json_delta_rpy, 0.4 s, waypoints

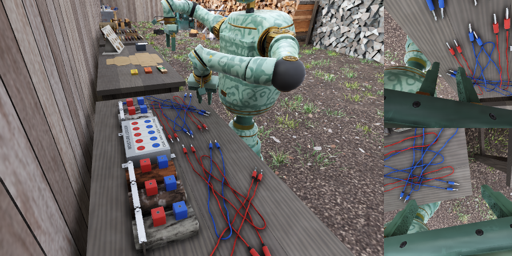R 342 -329 323, 0 0 -100, 0 -100 0, 110. L 338 194 202, -23 -31 -92, 80 -60 0, 30. Base. Camera 675 979 578, -29 -81 -51, -94 33 0

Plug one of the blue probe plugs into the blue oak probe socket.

{"right": {"position": {"x": 0.1, "y": -0.1, "z": -0.1}, "rotation": {"roll": -0.1, "pitch": 0.0, "yaw": 0.0}}, "left": {"position": {"x": -35.2, "y": 103.0, "z": -126.6}, "rotation": {"roll": -8.3, "pitch": 6.9, "yaw": 23.6}}, "base": {"forward": 0.0, "left": 0.1, "turn_left": 0.0}}
